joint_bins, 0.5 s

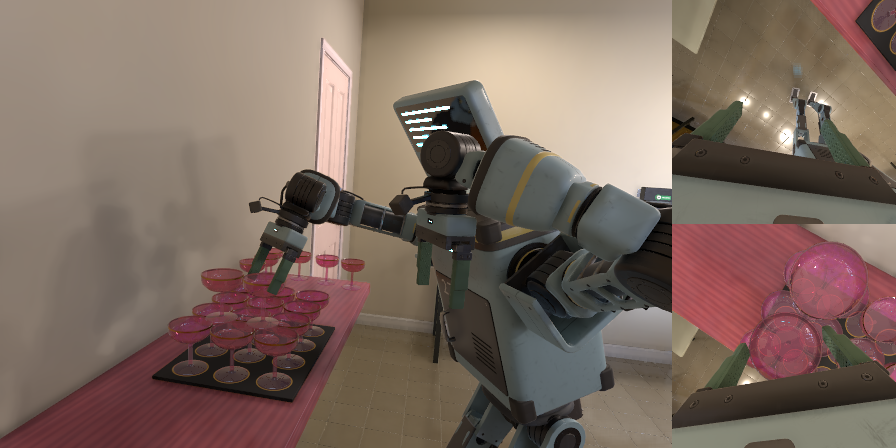R joints 120 9 -84 78 80 -84 50, 582 29 204, 42 14 -90, 34 -94 1, 101. L joints 157 67 -102 121 -56 108 -122, 325 317 272, 0 0 -100, 0 -100 0, 110. Torso joints 468. Base. Camera 641 947 465, -22 -96 -14, -98 21 6

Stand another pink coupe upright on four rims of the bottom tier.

140 150 134 153 141 117 131 235 128 128 128 128 128 128 128 255 128 128 128 128
